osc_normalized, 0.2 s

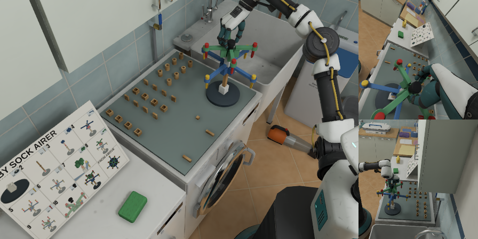R 387 -616 1164, 0 0 -100, 79 61 0, 41, tips 15 19 125, 24 75 125, 6 75 125, -10 41 64, -21 38 58. Base. Camera 463 367 1901, 8 -61 -79, -99 -13 0

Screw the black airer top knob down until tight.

[-0.005, 0.003, -0.001, -0.001, -0.002, 0.005, 0.15, 0.000, 0.000, 0.000, 0.000, 0.000, 0.000, 0.000, 0.000, 0.000, 0.000, 0.000, 0.010, 0.000, 0.000, 0.000, 0.000, 0.000, 0.000]
